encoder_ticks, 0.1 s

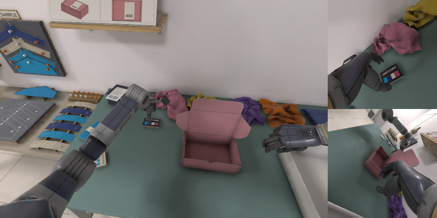R joints 57 55 -42 68 86 -105 -96, 502 -334 925, 26 17 -95, -4 99 16, 31, tips 15 24 125, 24 70 125, 6 70 125, -10 41 65, -22 40 59. L joints 17 54 -46 62 22 -69 24, 678 155 860, 0 0 -100, -100 0 0, 76, tips 15 -1 124, 24 -92 125, 6 -92 125, -10 -40 66, -22 -39 59. Torso joints 553. Base. Head 8 42. Camera 117 11 1421, 73 10 -67, 14 -99 0
2701,2670,1571,2827,3032,859,957,31,15,24,125,24,70,125,6,70,125,-10,41,65,-22,40,59,2247,2665,1527,2751,2299,1269,2320,76,15,-1,124,24,-92,125,6,-92,125,-10,-40,66,-22,-39,59,553,0,0,2048,2139,2525

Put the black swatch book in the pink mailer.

2700,2671,1571,2827,3032,859,957,31,15,24,125,24,71,125,6,70,125,-10,41,65,-21,40,59,2246,2660,1526,2747,2297,1276,2320,70,15,-6,125,24,-89,125,6,-90,125,-10,-40,66,-21,-39,59,553,0,0,2048,2139,2525
